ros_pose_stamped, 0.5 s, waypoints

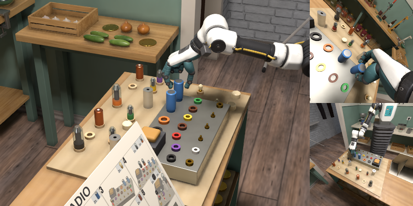R 523 -418 121, 0 -1 -100, 98 -20 0, 36, tips 14 21 124, 24 72 125, 6 72 125, -10 41 65, -21 39 60. Base. Camera 636 896 882, -2 -84 -53, -100 3 0
pose: {position: {x: 0.5228, y: -0.4183, z: 0.1209}, orientation: {x: 0.775, y: 0.632, z: -0.005, w: 0.003}}
gripper: {position: 0.0361}
thumb: {thumb_x: 0.0143, thumb_y: 0.0211, thumb_z: 0.1240}
index: {index_x: 0.0239, index_y: 0.0720, index_z: 0.1251}
middle: {middle_x: 0.0064, middle_y: 0.0724, middle_z: 0.1248}
ring: {ring_x: -0.0097, ring_y: 0.0406, ring_z: 0.0652}
little: {little_x: -0.0214, little_y: 0.0388, little_z: 0.0596}
base: {forward: 0.0000, left: 0.0000, turn_left: 0.000}

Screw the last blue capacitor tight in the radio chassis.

pose: {position: {x: 0.5236, y: -0.4190, z: 0.1207}, orientation: {x: 0.397, y: 0.918, z: -0.003, w: 0.000}}
gripper: {position: 0.0356}
thumb: {thumb_x: 0.0137, thumb_y: 0.0211, thumb_z: 0.1240}
index: {index_x: 0.0239, index_y: 0.0714, index_z: 0.1251}
middle: {middle_x: 0.0065, middle_y: 0.0726, middle_z: 0.1248}
ring: {ring_x: -0.0098, ring_y: 0.0406, ring_z: 0.0659}
little: {little_x: -0.0212, little_y: 0.0392, little_z: 0.0595}
base: {forward: 0.0001, left: -0.0001, turn_left: 0.000}
